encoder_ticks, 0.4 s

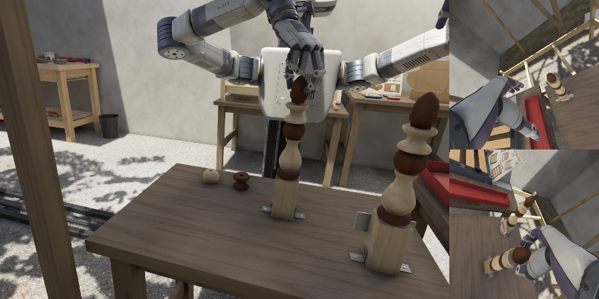R joints 110 38 -81 100 93 -76 29, 543 -78 1058, -1 -1 -100, 80 60 -1, 42, tips 15 19 124, 24 75 125, 7 76 125, -10 40 62, -22 41 56. L joints 122 35 -78 78 84 -98 42, 588 194 1197, 0 0 -100, -100 0 0, 96, tips 15 12 123, 21 -106 124, 4 -106 125, -13 -107 122, -28 -104 102. Torso joints 548. Base. Camera 1185 -204 1131, -93 -6 -35, -8 100 4
3300,2482,1131,3183,3104,1182,2373,42,15,19,124,24,75,125,7,76,125,-10,40,62,-22,41,56,3438,2452,1163,2938,3006,929,2525,96,15,12,123,21,-106,124,4,-106,125,-13,-107,122,-28,-104,102,548,0,0,2048

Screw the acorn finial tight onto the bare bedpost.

3188,2409,1252,2947,3395,1053,1631,35,15,22,124,24,71,125,7,71,125,-10,40,66,-21,40,60,3438,2453,1163,2939,3006,929,2525,96,15,12,123,21,-106,124,4,-106,125,-13,-107,122,-28,-104,102,549,0,0,2048
